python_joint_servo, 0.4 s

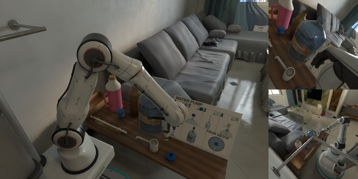R joints 54 20 121 46 49 -130, 441 -300 693, 0 2 -100, 96 28 1, 86, tips 22 13 177, 33 120 178, 9 120 178, -14 57 94, -30 56 85. Torso joints 342. Camera -211 -470 1415, 73 42 -54, 47 -88 -5
arm.servo_j([0.951, 0.352, 2.120, 0.805, 0.860, -2.272])
arm.gripper.move(0.086)
arm.move_thumb(0.022, 0.013, 0.177)
arm.move_index(0.033, 0.120, 0.178)
arm.move_middle(0.009, 0.120, 0.178)
arm.move_ring(-0.014, 0.057, 0.094)
arm.move_little(-0.030, 0.056, 0.085)
torso.move(0.342)

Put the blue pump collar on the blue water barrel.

arm.servo_j([1.020, 0.630, 2.004, 0.904, 0.829, -2.535])
arm.move_middle(0.009, 0.121, 0.178)
